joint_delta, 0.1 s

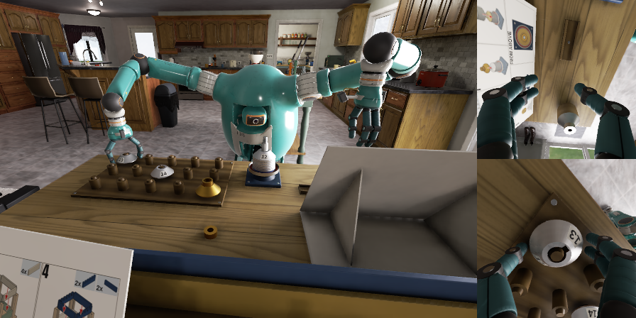R joints 124 101 -122 103 -76 66 52, 434 -463 22, -2 1 -100, -84 54 2, 91, tips 0 -55 146, 12 53 147, -12 53 147. L joints 134 105 -97 110 -70 96 -131, 415 398 204, 0 -1 -100, -95 -30 0, 57, tips 0 37 146, 12 -37 147, -12 -37 147. Torso joints 414. Base. Camera 1119 260 423, -86 -28 -42, -31 95 0

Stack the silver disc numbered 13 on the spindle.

R501500501500500502500489t500506500i500496500m500497500 L500500500500500500500499t500500500i500501500m500500500
